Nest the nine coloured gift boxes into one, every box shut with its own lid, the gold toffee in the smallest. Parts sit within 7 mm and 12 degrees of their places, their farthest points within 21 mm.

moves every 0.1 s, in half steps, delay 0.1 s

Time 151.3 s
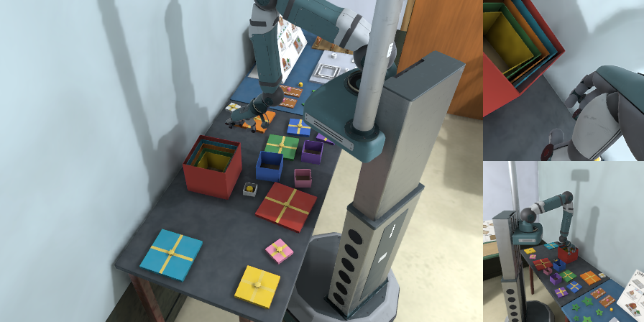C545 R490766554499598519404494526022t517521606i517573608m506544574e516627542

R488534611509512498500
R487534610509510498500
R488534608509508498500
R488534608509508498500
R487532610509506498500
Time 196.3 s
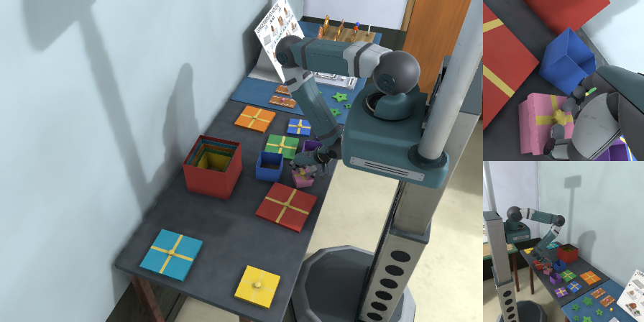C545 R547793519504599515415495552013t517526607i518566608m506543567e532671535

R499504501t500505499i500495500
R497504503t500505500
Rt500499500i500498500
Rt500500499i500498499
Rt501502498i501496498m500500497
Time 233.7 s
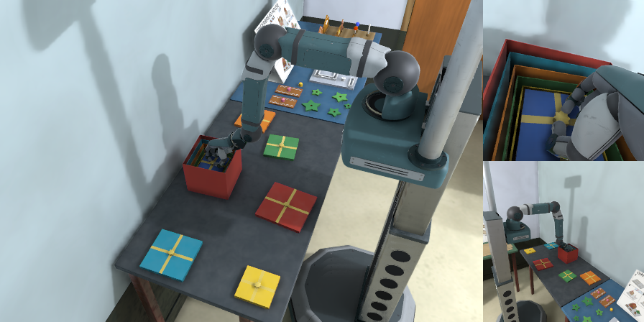C545 R462782523469593478431495572007t518531607i518561608m506545564e516649510

R503514500
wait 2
R500502500
Rt499501499i501495498m500500499
Ri500498500m500500499
R500498500t500499500i500501500m500500501
R500490500t500497500i500503500m500500501
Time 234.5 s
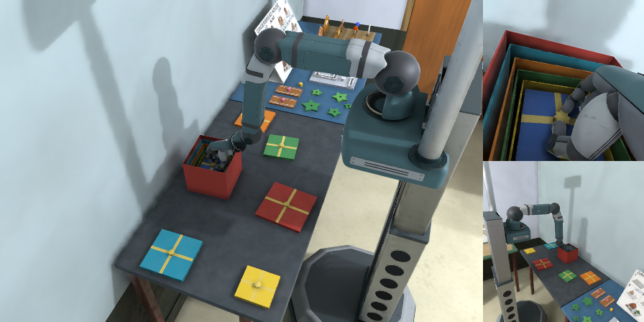C545 R462784523469593478431494572007t518531606i518561608m506545563e516652510

R500482500t500494502i500505500
R500484500
Rt499499500i499504500m500499503
Ri499502499m500499506
Rm500498508
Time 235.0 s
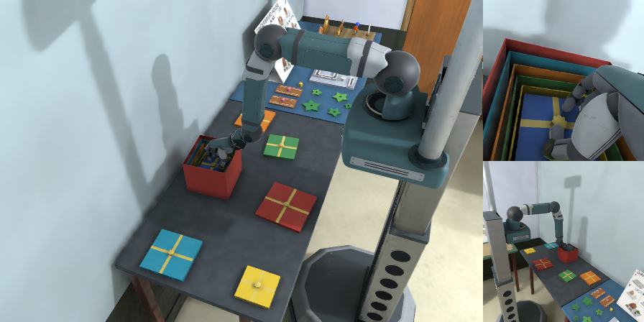C545 R462781523469593478431495572015t518526608i518566609m506545564e516649510

R500498500t499495499i499505499m500499507
R500484497500498500500i499506500
R499466493t500495500
R495448477501492499500m500501501
R490436460504486499500t500499500
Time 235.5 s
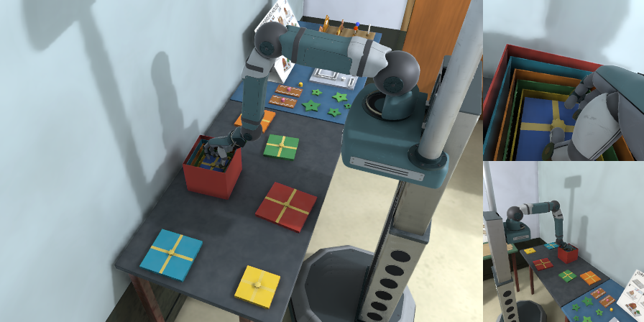C545 R462778523470593478431494572020t517522606i517572608m506543573e516646510

R487430439507480496500m500500501
R487434420507474496500
R487454403509470495500
R488480392510466493500
R492506388512464495500
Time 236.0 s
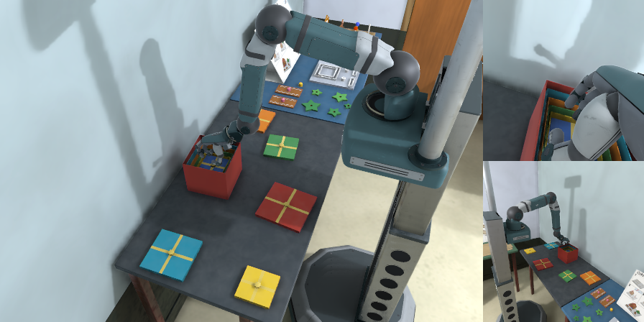C545 R460762506477595479418493557022t517522606i516573608m506543574e516630499

R495522388511464498500
R502532387511464498500
R509532389511464498500
R515532389511464498500
R521532389513462496500
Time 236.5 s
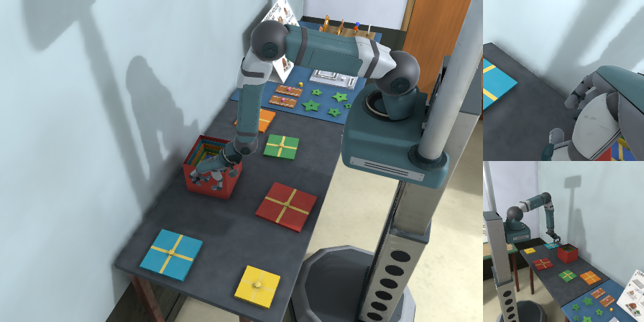C545 R460767478486598483404491526022t517522606i516573608m506543574e513633482

R526532392511462498500
R533532394513464499500
R537532395511462501500
R543532399511462501500
R550532400511462501500
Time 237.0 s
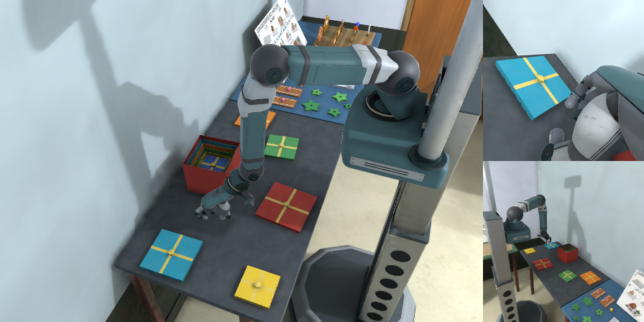C545 R467776451492599491401491492022t517522606i516573608m506543574e513639464

R555532403511462501500
R558530406511462501500
R562530408510464502500
R566528412510464502500
R570528417510464502500
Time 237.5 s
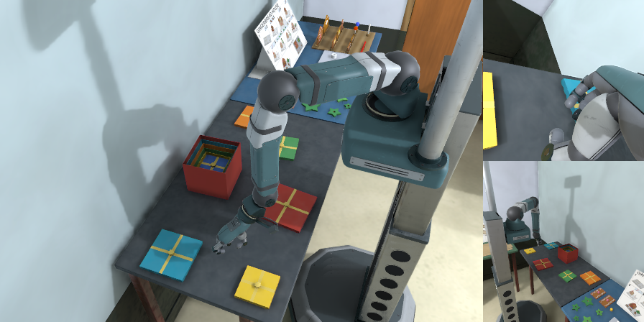C545 R482784428492600500410493458022t517522606i516573608m506543574e517646446

R569526424508466503500
R562522435508470503500
R547518451506476503500
R534512466504484502500
R521506481
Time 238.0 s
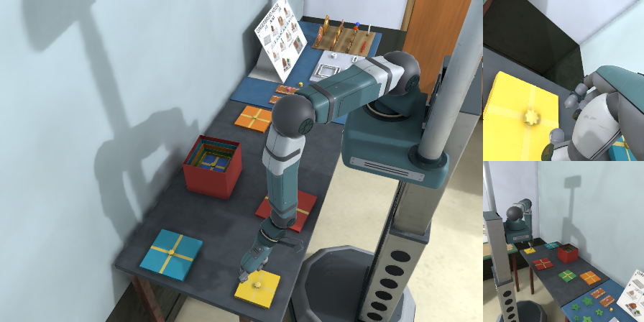C545 R497791411489599505426495433022t517522606i516573608m506543574e524651431

R509500492500498500500
hold
hold
R499518499t501505500i501495500
R499536499500500500500
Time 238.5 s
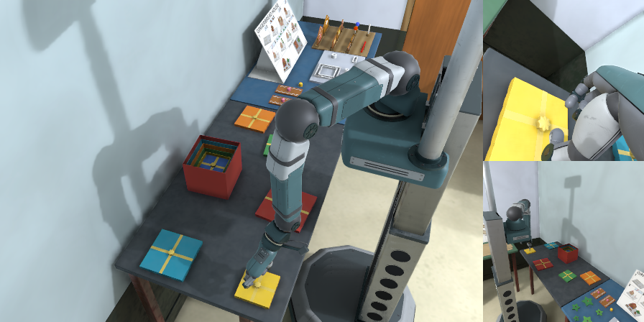C545 R500791408489599505428496431022t517522606i516573608m506543574e526652429

R499544499i501495500
R500540500t500502500i501495500
R501526501i501495500
Rt500501500i500495500
R500500500t500502500i500495500
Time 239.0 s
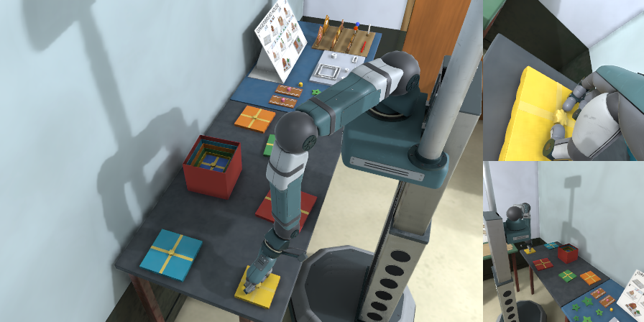C545 R500801408489599505428496431013t517527606i518565608m506543574e526661429

Rt500503500i500495500
Rt500504500i500495500
Rt500504500i500500499
Rt500500499i500499499
Rt501502498i501497498m500500498
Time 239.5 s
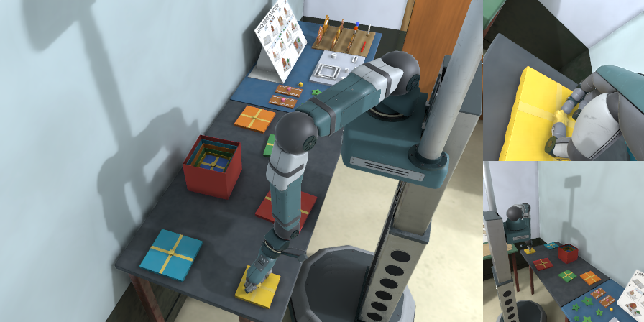C545 R500801408489599505428496431007t517530607i518560608m506543574e526661429

Ri501494498m500500497
Rt501503499i501495498m500500497
R500498500499502499500t500503499m500500497
R500496500495510494500m500500497
R499494501489518491500m500500497
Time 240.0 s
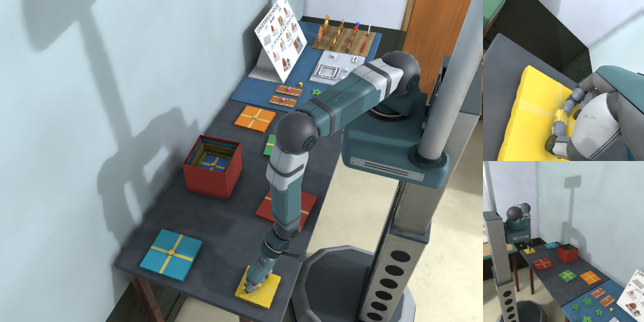C545 R500801408489599505428496431006t518531606i518560608m506543571e526661429

R499496501488522490500m500500497
R499498501486522491500
R500500500486522491500m500500497
R501500501485524489500
R501500501483524491500m500500497
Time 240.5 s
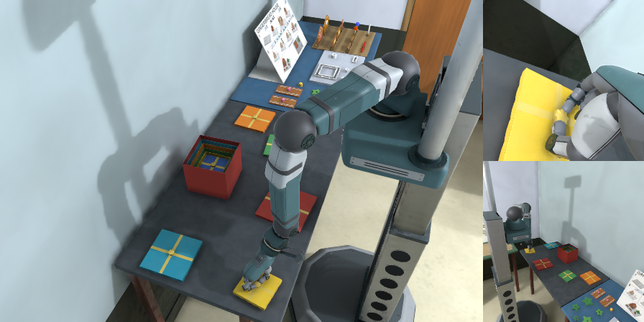C545 R500800408498600495416496446006t518531606i518561608m506543567e525661430

R501500501485522492500
R499500501483522494500
R499500501483522494500m500501499
R501502501483522494500
R501502501482522495500
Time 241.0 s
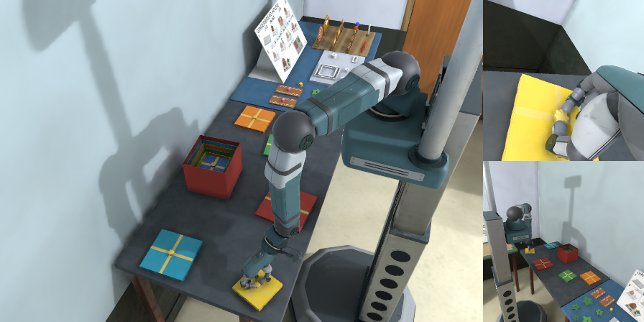C545 R500800407503598481406496465006t518531606i518561608m506544564e524662431

R501502501480522496500
R500500500480520496500
R500500500489512497500
hold
hold
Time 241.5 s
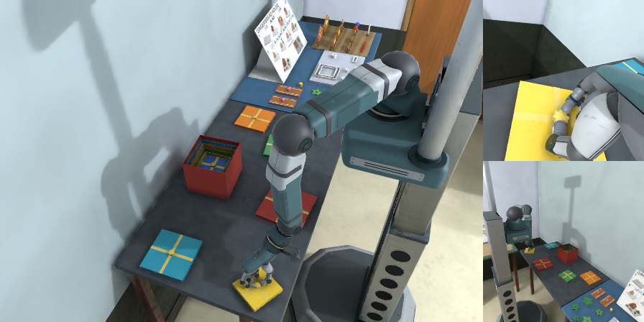C545 R500800407502594466402496482006t518531606i518561608m506544563e524665432

R501498501i501496498m500501499
Rt500501500i500499500m500501500
R500498500t500499500i500501500m500499500
Rt500496500i500503500m500499501
Rt499494500i499505500
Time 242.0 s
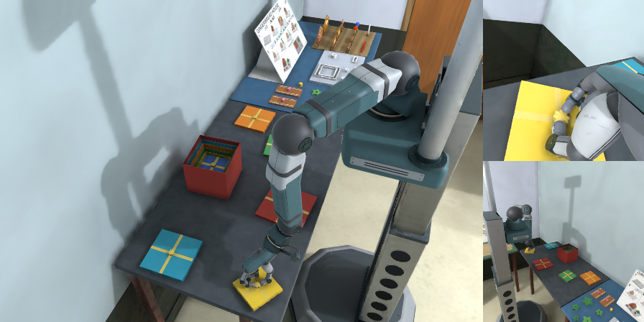C545 R500800407502594466402496482007t518531607i518562608m506544563e524665432

hold
Rt499499500i499503500m500500503
Rt500505500i500494499m500499511
R500504497i501494499
R500508497m500500507
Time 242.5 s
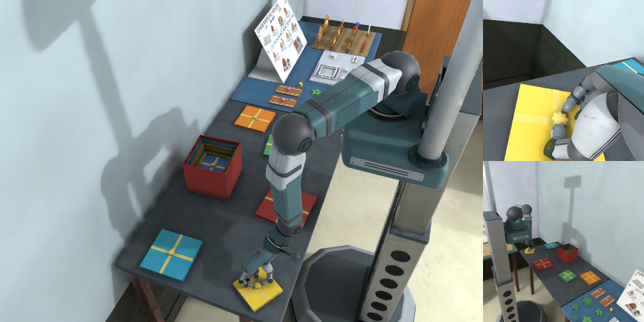C545 R500800407502594466402496482010t517528607i518564608m506543570e524664432

Rt501503500i501495500
R500504500t500499499i500499499
Rt500501499i500497499m500500498
R500502500i500497498m500500497
Rt500503499i501496498m500500497
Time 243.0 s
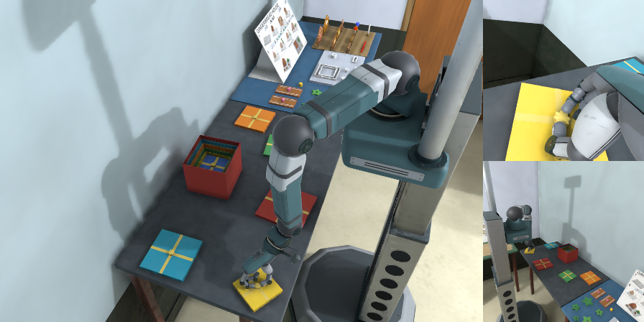C545 R500801406503594466402496482007t518530606i518560607m506543573e524666432

Rt500503499m500500497
Ri501495498m500500497
Rm500500497
R499498501m500500497
R497486508499502501500
R493470520499504501500m500500497
